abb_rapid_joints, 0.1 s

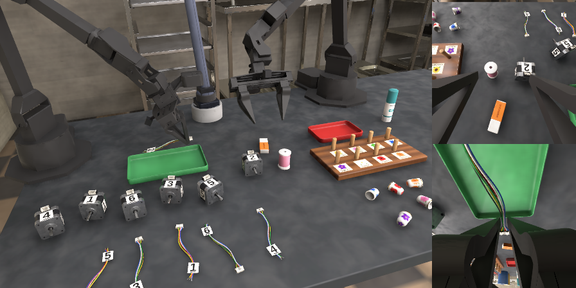R joints 61 -2 129 9 28 -25, 230 -134 64, 14 41 -90, -98 20 -6, 9. L joints 74 17 100 132 -52 88, 306 46 113, 65 -14 -75, -22 -98 -1, 66. Camera 865 -287 419, -82 29 -50, 37 93 -6
T_ROB_R: MoveAbsJ [60.9,-1.6,128.9,9.0,27.8,-25.4], vmax, fine, tool0;
T_ROB_R: g_MoveTo 8.6;
T_ROB_L: MoveAbsJ [74.0,16.6,99.7,132.1,-52.4,87.9], vmax, fine, tool0;
T_ROB_L: g_MoveTo 65.6;

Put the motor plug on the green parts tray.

T_ROB_R: MoveAbsJ [60.6,0.7,130.3,11.0,24.5,-27.8], vmax, fine, tool0;
T_ROB_R: g_MoveTo 4.6;
